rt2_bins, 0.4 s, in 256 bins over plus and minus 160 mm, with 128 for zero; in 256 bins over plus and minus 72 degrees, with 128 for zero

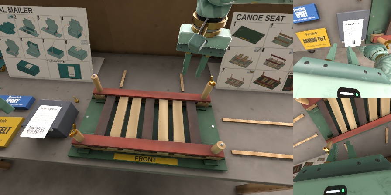R 494 -100 1020, 0 0 -100, 18 98 0, 28. L 346 410 989, -1 0 -100, -32 -95 0, 32. Base. Head 5 52. Camera 172 6 1292, 61 5 -79, 9 -100 0

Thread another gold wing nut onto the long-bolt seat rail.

0 128 128 128 128 128 128 190 128 128 128 128 128 128 181 142 216 128 128 128
